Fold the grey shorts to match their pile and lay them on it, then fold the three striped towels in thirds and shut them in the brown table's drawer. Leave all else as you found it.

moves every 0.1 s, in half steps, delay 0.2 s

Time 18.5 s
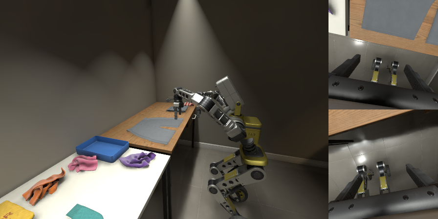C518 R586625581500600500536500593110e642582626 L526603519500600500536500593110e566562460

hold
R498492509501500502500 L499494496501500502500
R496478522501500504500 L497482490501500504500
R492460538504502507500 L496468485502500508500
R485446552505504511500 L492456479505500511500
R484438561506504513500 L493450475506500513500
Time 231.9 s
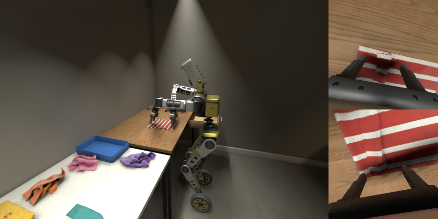C518 R520648582500600501530499595088e533563646 L462648601471595510530500595088e489575527

R500506500 L500504500
R498512501 L501512498501500502500
R496520501 L503520497
R496522499498500501500 L503522497501498504500
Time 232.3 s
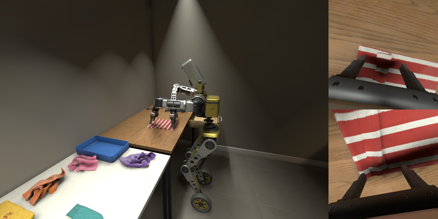C518 R520649582500600501530500595088e533562646 L462648601471595510530500595088e489576527

R496520499 L504520499
R496514501 L504514499501500502500
R498508501 L500508500
hold
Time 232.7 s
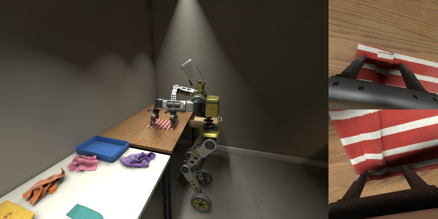C518 R519653582500600500530500595088e532565645 L462652600468594510529500596088e489577527

L500500500
hold
hold
R502500506 L502498506501500502500
R504500513 L504500513
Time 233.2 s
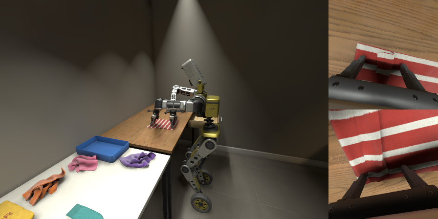C518 R519654582500600500530500595088e532566645 L462653600468594510530500595088e489578527

R506500521 L508500521
R507500527 L507500527501500502500
R510500528 L508500529
R508500529 L508500529501500502500
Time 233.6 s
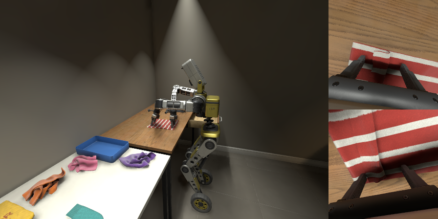C518 R520654586500600500530500595088e534565647 L463653603467594510530500596088e490578529

R508500529 L508500529501500502500
R508500529 L508500529501500502500
R510500528 L510500528501500502500
R508500529 L510500528501500504500
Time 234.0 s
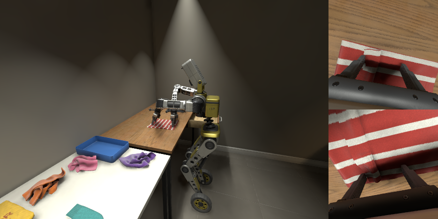C518 R522654592500600500530501595088e537565653 L465653610466593511530500595088e492579535

R508500529 L508500529
R508500529e518490522 L508500529501500502500
R510500528 L508500529501500502500
R510500528 L508500529
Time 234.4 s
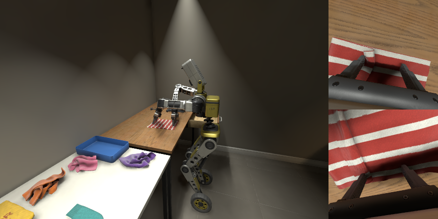C518 R524654599500600500530501595088e542563660 L468653617464593511530500596088e495580543

R508500529499502498500 L508500529501500502500
R508500529 L510500528
R508500529 L510500528501500504500
R508500529 L508500529
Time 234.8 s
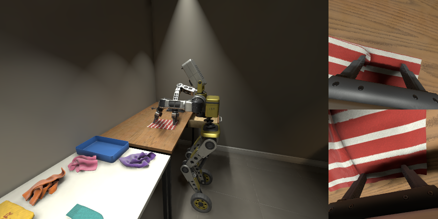C518 R526654605500600499531501595088e545563664 L469653623463592511530500596088e497581547

R510500528 L507500527
R509498526 L507496527501500502500
R506488521 L506486521
R506478513 L502478514501502504500
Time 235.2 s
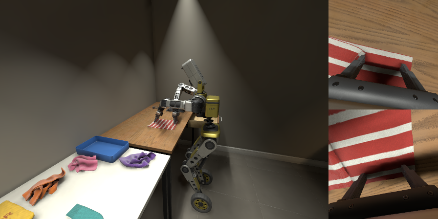C518 R528654611500600499531501595088e551563669 L471653629461591511529500596088e501583553

R507472509 L501472510
R507472509e516478506 L503470512502500501500
R505472511 L503472512501500502500
R505474509 L501474510501500504500
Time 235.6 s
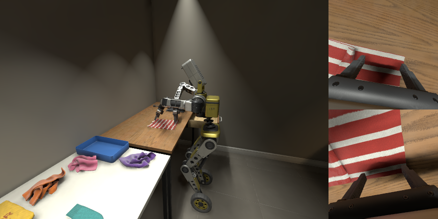C518 R529649614500600499531501595088e556561672 L472648632459591512530500595088e503581556

R504478507 L500478508
R504484505 L500484506
L501492504
R500498500
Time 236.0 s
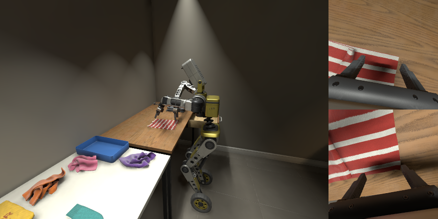C518 R530644616500600499531501595088e559557673 L472643634458590513530500595088e504578557

hold
R500500500
R500500500500500500517 L499500498500498500518
R498496501499506498500 L499494488501494496500
R494488502499512496500 L499486475500490492500
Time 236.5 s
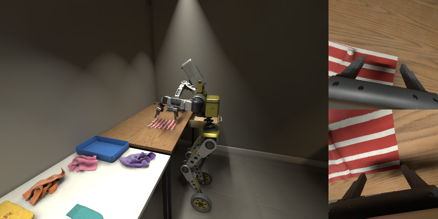C518 R530643616500600499531500595088e560556674 L473642634458590513530500595088e504578557

R490482501497518497500 L501480460501484487500
R488480501495524495500 L503478451502478483500
R487478499494526493500 L502476448502476483500
R487478499494528493500 L504476447501476481500
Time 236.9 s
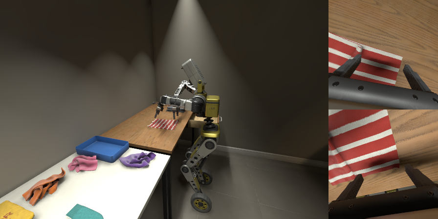C518 R529640616503600497543502590105e562556674 L473638626465593509518497598106e500574551

R487480497494528493500 L505478449501476481500
R487482497496526493500 L505480451501476481500
R486484495496526493500 L506482453501476481500
R486486495494526493500e499492496 L506484455501476481500
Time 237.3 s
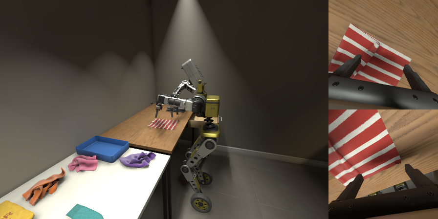C518 R526636616507599492559503581105e562555675 L473634616475597505501495600106e496572544

R486488495494526493500 L507486457501476481500
R486488494494526493500 L507488459501476481500
R485490492494526493500 L508490461501476481500
R486492494494526493500 L510492462501476481500
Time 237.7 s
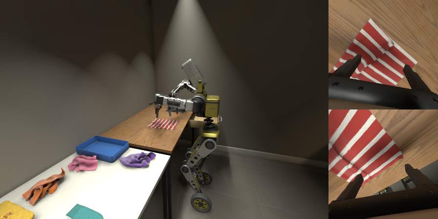C518 R523633615510599486574502567105e562554674 L475630607488599503482495598106e492570535

R488494493494526493500 L511494464501476481500
R485496492494528493500 L511496466502478483500
R485498490494526493500 L512498468503478482500
R485500490491524496500 L512500470508476483500
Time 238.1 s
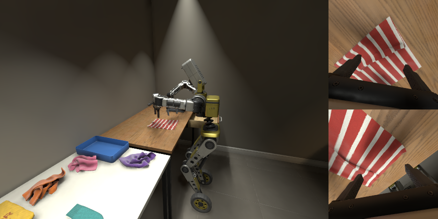C518 R520631613511597478588500548105e561555674 L477628597503600503462498593106e489571525

R482500486489524499500 L513502472511476487500
R479500485487524499500 L515502473513476488500
R480502481485522500500 L515504473513478486500e498506440
R478504479485522500500e496506499 L515504473513478486500
